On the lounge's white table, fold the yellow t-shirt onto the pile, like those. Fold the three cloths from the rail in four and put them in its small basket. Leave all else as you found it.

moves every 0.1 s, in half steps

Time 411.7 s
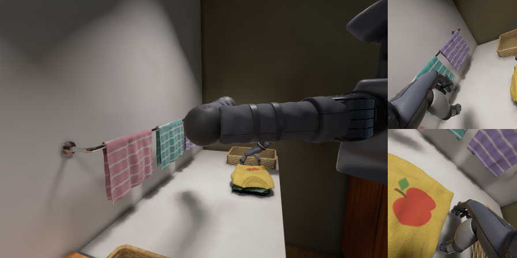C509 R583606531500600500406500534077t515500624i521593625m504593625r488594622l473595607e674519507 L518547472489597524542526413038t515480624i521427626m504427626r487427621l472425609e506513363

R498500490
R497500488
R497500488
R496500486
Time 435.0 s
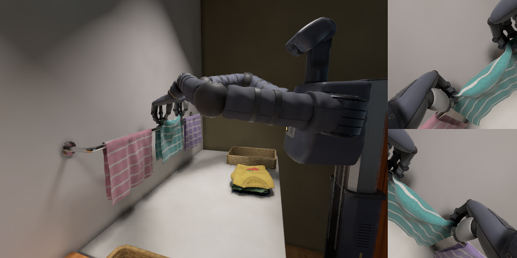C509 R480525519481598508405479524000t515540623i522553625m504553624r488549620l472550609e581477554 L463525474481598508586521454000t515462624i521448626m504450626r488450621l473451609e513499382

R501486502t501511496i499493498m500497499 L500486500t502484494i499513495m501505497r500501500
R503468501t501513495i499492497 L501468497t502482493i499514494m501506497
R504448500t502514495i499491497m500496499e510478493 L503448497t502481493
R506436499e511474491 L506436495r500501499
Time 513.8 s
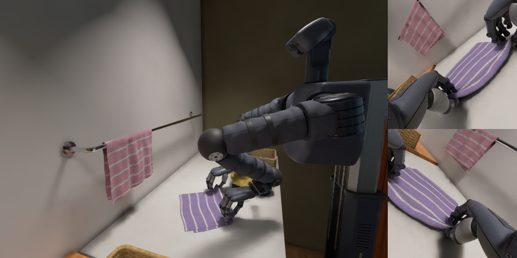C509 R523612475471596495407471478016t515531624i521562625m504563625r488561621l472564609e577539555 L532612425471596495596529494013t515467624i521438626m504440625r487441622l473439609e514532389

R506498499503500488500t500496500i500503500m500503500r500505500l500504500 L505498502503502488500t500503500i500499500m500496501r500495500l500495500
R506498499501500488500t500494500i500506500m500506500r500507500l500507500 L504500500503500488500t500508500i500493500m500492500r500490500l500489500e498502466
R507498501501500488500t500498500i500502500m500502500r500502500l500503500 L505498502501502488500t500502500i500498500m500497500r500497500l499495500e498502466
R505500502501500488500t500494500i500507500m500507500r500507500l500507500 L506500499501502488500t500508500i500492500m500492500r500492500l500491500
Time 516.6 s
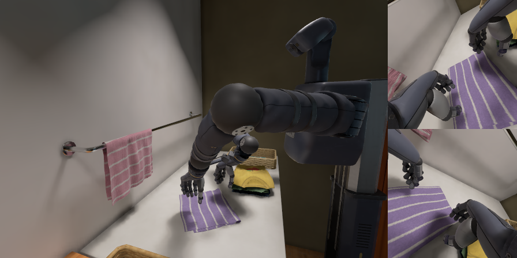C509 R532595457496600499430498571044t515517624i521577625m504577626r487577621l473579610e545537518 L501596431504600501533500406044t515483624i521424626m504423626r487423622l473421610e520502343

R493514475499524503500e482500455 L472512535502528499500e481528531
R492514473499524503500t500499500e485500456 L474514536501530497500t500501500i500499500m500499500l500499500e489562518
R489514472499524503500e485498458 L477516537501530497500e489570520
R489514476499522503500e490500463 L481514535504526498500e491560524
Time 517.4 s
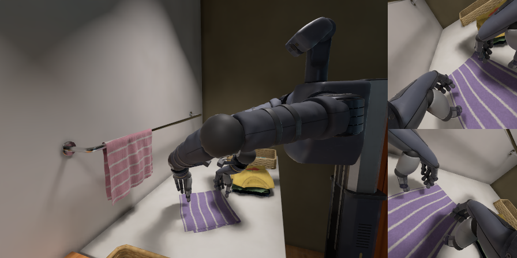C509 R529600449493600499451497587046t514517624i521577625m504577626r487578621l473580610e541537504 L492600443507600501503501400046t515484624i521423626m504422626r487423622l473420610e515518353

R500500500
hold
hold
L500500500
L499502498
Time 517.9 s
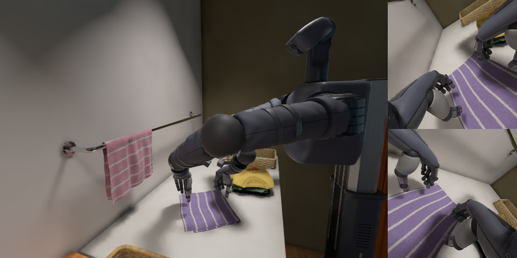C509 R529600449493600499451497587046t514517624i521577625m504577626r487578621l473580610e541537504 L492600443507600502503501400046t515484624i521423626m504422626r487423622l473420610e515518353

hold
hold
hold
R501506502 L503506501
R502512504500498500500 L504512500
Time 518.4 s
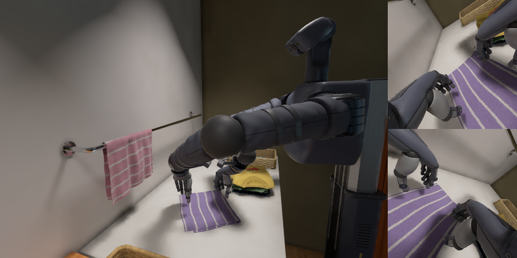C509 R529601449493600499451497587046t514517624i521577625m504577626r487578621l473580610e541538504 L492601443507600502503501400046t515484624i521423626m504422626r487423622l473420610e516518353

R504520505 L507520501498498501500
R505526506499498498500 L507526501499496503500
R505528506501496497500 L508528503
R505528506 L510528502501498502500
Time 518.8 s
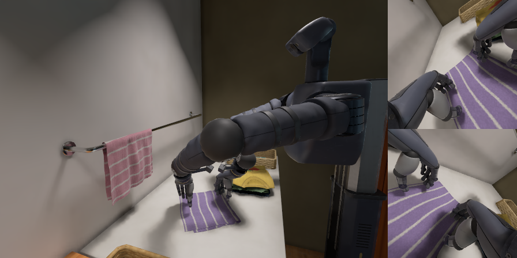C509 R530606450494600499449498586046t514517624i521577625m504577626r487578621l473580610e542540505 L494607443506600501505501400046t515484624i521423626m504422626r487423622l473420610e515520354

R505528502500496500500 L507528501500496500500
R503528503499496498500 L504528500500496500500
R501526502 L503526501
R501524502 L500524500
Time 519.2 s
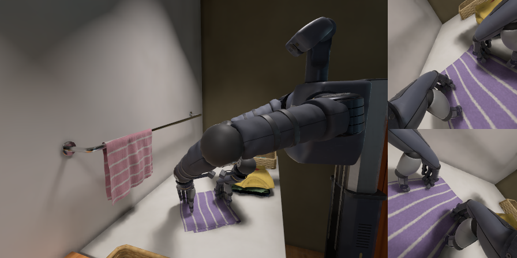C509 R530612451495600499447498585046t514516624i521577625m504577626r487578621l473580610e543543505 L495612443506600501507501400046t515484624i521423626m504422626r487423622l473420610e515523355

R502518499 L498518501
R500512500 L500512500e497498508
R500506500e498498495 L502508499e498496505
Rt501499500 L502508499498500501500e499500503
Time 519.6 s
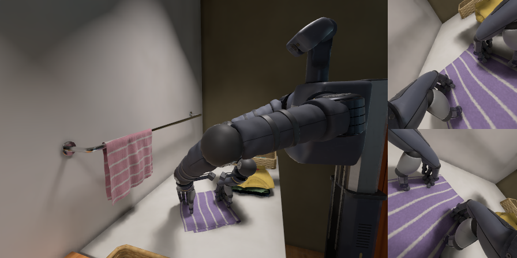C509 R531614451495600499447498585045t515517624i521577625m504578625r487578621l473580610e544543505 L495614443505600502507501400047t515485624i521423626m504423625r487423622l473420610e515524356

hold
Rt501499500 Lt500499500m501499500
Rt501500500r500498500l500498500 Li500502499r500502500l500502500
Rt501506500i500497500m500498500r500494500l500494500 Lt500493499i500505499m500501500r500506500l500507500
Rt501512498i500494499m500497499 Lt501487498i500507499m500503500
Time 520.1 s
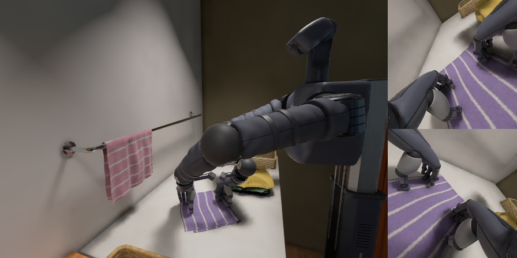C509 R531614451495600499447498585045t515517624i521577625m504577625r487576621l473577610e543543505 L495614443505600501507501400045t515484624i521425625m504423625r487425622l473422610e515524356

Rt501517497i500491499m500495499 Lt501481497i500509499m500505500
Rt501518497i500491499m500494499r500497500l500497500 Lt502481496i500509498m500507499r500503500l500502500
Rt501513497i499492498m500494499r500497500l500497500 Lt501485496i500509498m500507499r500504500l500503500
Rt500505499i500495499m500495500r500495500l500495500 Lt500495499i500505499m500506500r500505500l500505500
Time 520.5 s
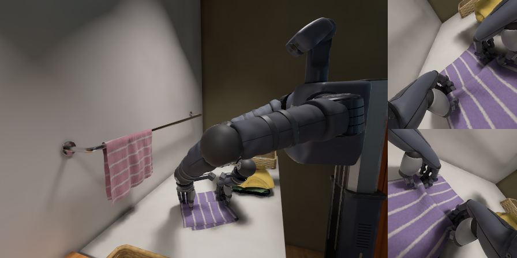C509 R530614451495600499447498585018t516536621i521566624m504572624r487570621l473572610e543543505 L495614443505600501507501400016t517463620i521435623m504429623r487430622l473428610e515524356

Rt500498501i500498500m500496501r500495500l500495500 Lt499503502i500501501m500503501r500505500l500505500
Ri500501501r500497500 Lt499506502i500499501r500503500
Rt499493502i500503501m500500501r500501500l500501500 Lt499509503i500496502m500499502r500499500l500499500
Rt499493502i500504501m500501501r500499500l499500500 Lt499510503i500495502m500500502r500497500l500497500
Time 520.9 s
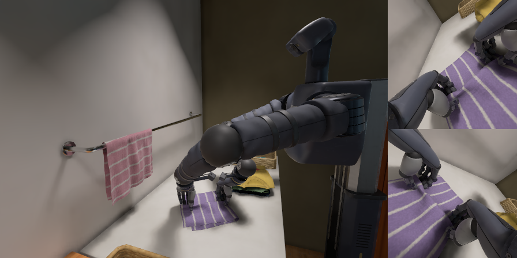C509 R530614451495600499447498585018t516534622i521565624m504569624r487566621l473568610e543543505 L495614443505600501507501400018t515467622i521436624m504432624r487434622l473432610e515524356

Rt500498501i500500501m500500501r500498500l500498500 Li500496501
Rt501507499i500496500m500498500 Lt500503501i500499500m500498501r500503500l500503500
Rt502515496i500491498m500496499 Lt501493499i500505499m500501500r500506500l500506500
Rt502517495i500490497m500494499r500498500l500499500 Lt501486496i500508498m500503499
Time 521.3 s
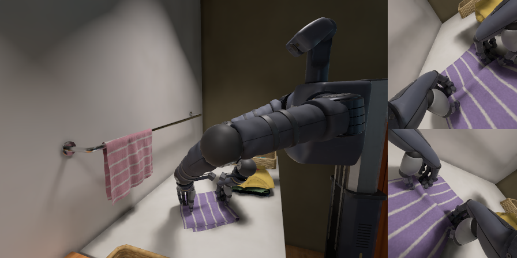C509 R530614451495600499447498585013t516537622i521563624m504568624r487564621l473566610e543543505 L495614443505600501507501400023t515471624i521434625m504432625r487435622l472433610e515524356

Rt500509497i500494498r500498500l500498500 Lt501485496i500508498
Rr500497500 L499506498t501488496i500507498m500504499
Rl500497500 Lt501489496i499507498m500503500l500501500
Rt500501500i500497500m500498500r500498500 Lt501491497m500503500r500501500l500502500
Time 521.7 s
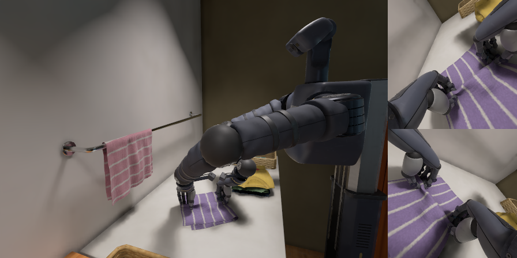C509 R530614451495600499447498585003t517544620i521560623m504564624r487562621l473564610e543543505 L495614443505600501507501400005t516458620i521441623m505436623r487438621l472436610e515524356

Rt500504499i500496499m500497500 Lt501490496i499508498m500503500r500502500
Rt501511496i499492498m500495499r500499500 Lt501486494i500510497m500505499l500502500
Rt501514494i499490497m500494499r500499500l500499500 Lt502485493i500511496r500502500
Rt501516492i499489496m500494498r500498500l500498500 Lt502484493i500512496m500505499r500502500l500502500
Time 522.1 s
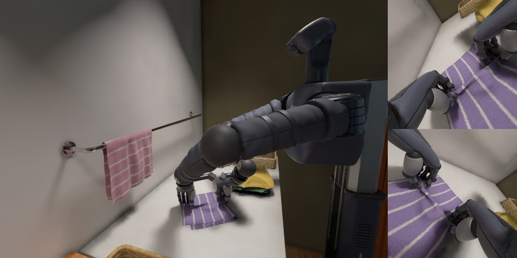C509 R530614451495600499447498585000t517545620i521560624m504560623r487560621l473562610e543543505 L495614443505600501507501400001t517456620i521441624m505438623r487440621l472438610e515524356

Rt502516493i500487496r500498500 Lt502483492i499513496r500502500
Rt502517492i500486495m500496499r500498500l499498500 Lm500505499r500502500l500502500
Lt501482491i499514495m500506498r500502500l500502500
Rt501517492i499485495m500495499r500498500l500498500
Rt501518491l500498500 Li499515495m500506498r500502500l500502500
Rr500498500 Lt502481491
Rt501519491i498484494m501495498l500498500
Rm501494498 Lt502480490i500515494m500506498r500501500l500501500
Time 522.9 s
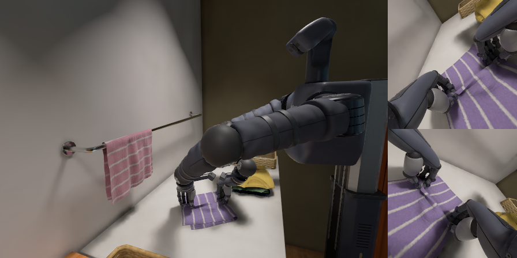C509 R530614451495600499447498585000t517546621i521560625m505559624r487555621l473557610e543543505 L495614443505600501507501400000t517456621i521442625m504441624r487444622l472443610e515524356

Ri498483494r500499500
Li500516494r500501500
Rt502519490r500499500l500499500 Lm500506498
Rt501518491r500499500 Lt501481491i499515494
R500498500t501516493i499484495r500499500 L498500496t501483493i499513495l500501500
R500492500t501514494i499485495m500495498 L498494496t501484493m500505498r500501500
R503484501t501513494i499486495r500499500l500499500 L499484498t501485494i499512496m500504499
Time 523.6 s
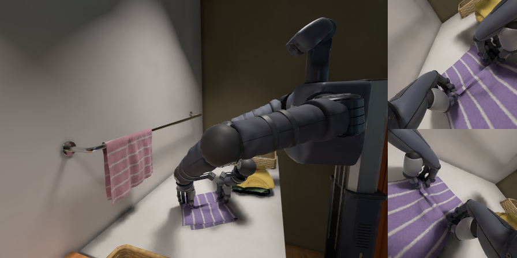C509 R530613451495600499447498585000t517546621i521559626m505558624r487554621l473556610e543543505 L495614443505600501507501400000t517456622i521442625m504441624r487445622l472443610e515524356

R503474501r500499500 L500474500t500486494
R503470501t501513494 L497470499l500501500
R502472499t501512495 L497470499m500504499r500501500
R502474499m500496499 L497472499t500487495
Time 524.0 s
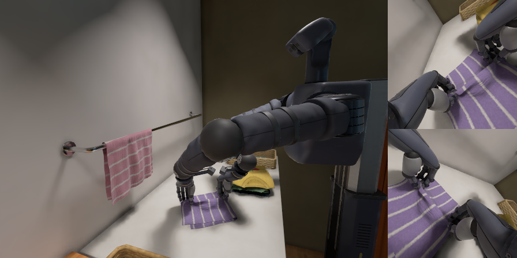C509 R531607451495600499447498585000t517546622i521559626m504558624r487553621l473555610e543541506 L494608443505600501507501400000t517456622i521442625m504442624r487446622l472444610e515520355

R503478501 L498476501
R503482501t501512495i499488496 L498482501
R501488502i499487496r500499500l500499500 L498486501r500501500l500501500
R500494500
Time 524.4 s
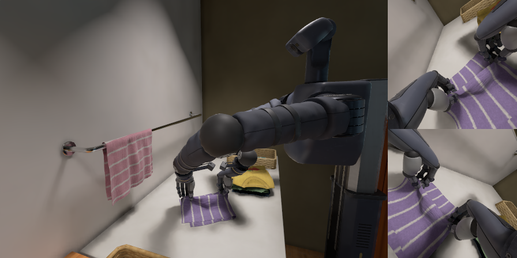C509 R531603451495600499447498585000t516546622i521559626m504557625r487553621l473555610e542539507 L494604443505600501507501400000t517456622i521441626m504442625r487447622l472445610e515517354

Rm500496498e497492497
Rr500499500
Rl500499500
R503500501 L498498501
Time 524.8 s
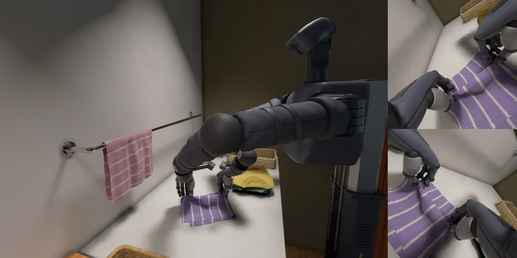C509 R531603451495600499447498585000t516546622i521558626m504557624r487552621l473554610e542538506 L494604443505600501507501400000t517456622i521441626m504442625r487447622l472446610e515517354

R503490501 L498490501e500490500
R503478501500498500500 L497478499500498500500e499478498
R500464500 L497464497
R500456500500498500500e490470502 L498454496500496500500
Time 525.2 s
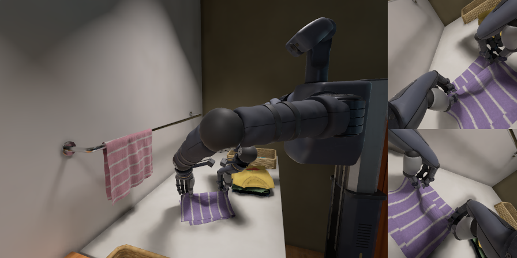C509 R531599451495600499446498584000t516546622i521558626m504557624r487552621l473554610e541536507 L494600443505600501507500400000t517456622i521441626m504442625r487447622l472446610e515514353

R500448500500496500500e487452501 L496446495
R502448499e487450501 L498448495500496500500
R500448500500494500500e490452502 L497448493500492500500
R498450501500490500500e491444504 L493448490500490500500
